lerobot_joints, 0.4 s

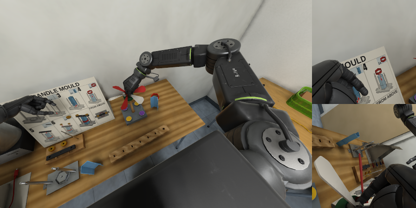R joints 94 42 -109 89 140 -49 -100, 530 -88 221, 27 24 -93, -44 89 10, 0, tips 12 32 105, 14 48 106, 6 37 55, -9 35 49, -18 35 44. L joints 45 66 -38 104 94 -53 22, 536 243 293, -6 -57 -82, -98 21 -7, 16, tips 13 -19 105, 13 -60 106, 5 -36 62, -9 -33 56, -18 -33 50. Torso joints 794. Base. Head -27 54. Camera 119 -33 655, 52 -27 -81, -46 -89 0
{"right_j1.pos": 93.8, "right_j2.pos": 41.7, "right_j3.pos": -108.7, "right_j4.pos": 88.6, "right_j5.pos": 139.7, "right_j6.pos": -48.6, "right_j7.pos": -100.3, "right_grip.pos": 0, "right_thumb_x.pos": 12.4, "right_thumb_y.pos": 32.5, "right_thumb_z.pos": 104.9, "right_index_x.pos": 13.9, "right_index_y.pos": 48.2, "right_index_z.pos": 105.9, "right_middle_x.pos": 5.7, "right_middle_y.pos": 37.1, "right_middle_z.pos": 54.7, "right_ring_x.pos": -8.7, "right_ring_y.pos": 35.4, "right_ring_z.pos": 48.9, "right_little_x.pos": -18.1, "right_little_y.pos": 34.6, "right_little_z.pos": 44.1, "left_j1.pos": 44.8, "left_j2.pos": 65.9, "left_j3.pos": -38.3, "left_j4.pos": 103.6, "left_j5.pos": 94.2, "left_j6.pos": -53.1, "left_j7.pos": 22.4, "left_grip.pos": 20, "left_thumb_x.pos": 13.1, "left_thumb_y.pos": -19.3, "left_thumb_z.pos": 104.7, "left_index_x.pos": 12.8, "left_index_y.pos": -60.1, "left_index_z.pos": 105.6, "left_middle_x.pos": 5.2, "left_middle_y.pos": -36.3, "left_middle_z.pos": 62.4, "left_ring_x.pos": -8.6, "left_ring_y.pos": -33.4, "left_ring_z.pos": 55.8, "left_little_x.pos": -18.4, "left_little_y.pos": -32.5, "left_little_z.pos": 50.4, "t1.pos": 793.7, "forward.pos": 0.0, "left.pos": 0.0, "turn_left.pos": 0.0, "pan.pos": -27.5, "tilt.pos": 53.5}

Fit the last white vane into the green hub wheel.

{"right_j1.pos": 93.7, "right_j2.pos": 41.7, "right_j3.pos": -108.7, "right_j4.pos": 88.6, "right_j5.pos": 139.7, "right_j6.pos": -48.6, "right_j7.pos": -100.4, "right_grip.pos": 8, "right_thumb_x.pos": 12.8, "right_thumb_y.pos": 26.0, "right_thumb_z.pos": 104.9, "right_index_x.pos": 13.3, "right_index_y.pos": 53.3, "right_index_z.pos": 105.8, "right_middle_x.pos": 5.7, "right_middle_y.pos": 36.6, "right_middle_z.pos": 57.2, "right_ring_x.pos": -8.7, "right_ring_y.pos": 34.9, "right_ring_z.pos": 50.9, "right_little_x.pos": -18.1, "right_little_y.pos": 34.6, "right_little_z.pos": 45.1, "left_j1.pos": 44.8, "left_j2.pos": 65.8, "left_j3.pos": -38.3, "left_j4.pos": 103.6, "left_j5.pos": 94.2, "left_j6.pos": -53.1, "left_j7.pos": 22.4, "left_grip.pos": 20, "left_thumb_x.pos": 13.7, "left_thumb_y.pos": -18.8, "left_thumb_z.pos": 104.7, "left_index_x.pos": 12.4, "left_index_y.pos": -59.0, "left_index_z.pos": 105.6, "left_middle_x.pos": 4.8, "left_middle_y.pos": -36.2, "left_middle_z.pos": 62.0, "left_ring_x.pos": -8.6, "left_ring_y.pos": -33.4, "left_ring_z.pos": 55.7, "left_little_x.pos": -18.2, "left_little_y.pos": -32.5, "left_little_z.pos": 50.5, "t1.pos": 793.7, "forward.pos": 0.0, "left.pos": 0.2, "turn_left.pos": 0.0, "pan.pos": -27.5, "tilt.pos": 53.5}
